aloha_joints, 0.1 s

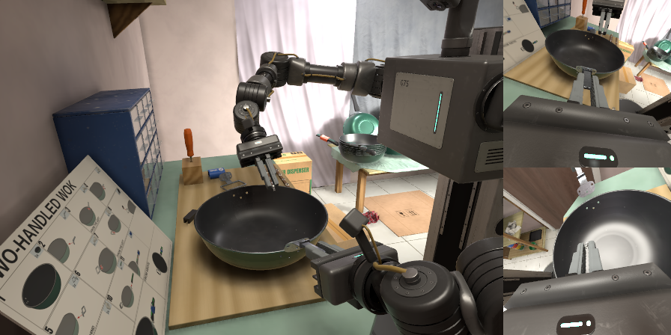R joints 101 19 -109 90 -23 30 -91, 544 58 162, -15 77 -62, 99 7 -14, 7. L joints 100 71 -125 96 -1 50 -110, 528 326 152, 20 -94 -29, -98 -21 0, 13. Torso joints 595. Base. Camera 695 733 475, -14 -92 -36, -98 17 -5
[1.749, 1.231, -2.186, 1.683, -0.011, 0.876, -1.925, 0.12, 1.754, 0.325, -1.910, 1.567, -0.400, 0.515, -1.584, 0.07, 0.595, 0.000, 0.000, 0.000]

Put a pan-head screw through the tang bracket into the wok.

[1.749, 1.231, -2.186, 1.683, -0.010, 0.876, -1.925, 0.00, 1.651, 0.286, -1.865, 1.466, -0.281, 0.558, -1.678, 0.00, 0.595, 0.000, 0.000, 0.000]
